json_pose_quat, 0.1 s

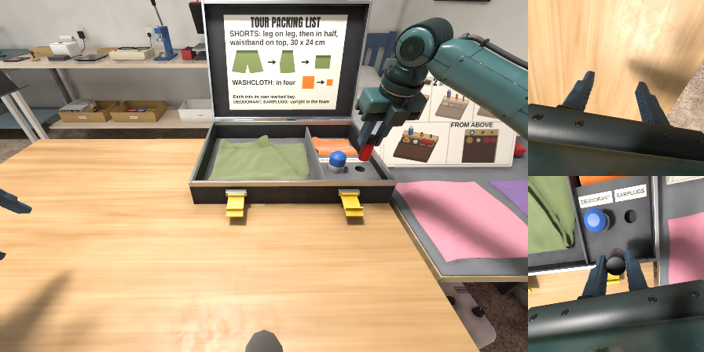R 583 -243 950, 25 4 -97, 9 -100 -2, 25. L 333 381 939, 34 0 -94, -94 0 -34, 60. Base. Head 0 38. Camera 116 0 1210, 79 0 -62, 0 -100 0
{"right": {"position": [0.583, -0.243, 0.950], "rotation": [0.013, -0.991, -0.041, -0.127], "gripper": 0.025}, "left": {"position": [0.333, 0.381, 0.939], "rotation": [0.120, -0.698, 0.695, -0.123], "gripper": 0.060}, "base": [0.000, 0.000, 0.000], "head": [0.000, 0.663]}

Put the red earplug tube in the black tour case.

{"right": {"position": [0.617, -0.263, 0.942], "rotation": [0.008, -0.991, -0.020, -0.132], "gripper": 0.021}, "head": [0.002, 0.662]}
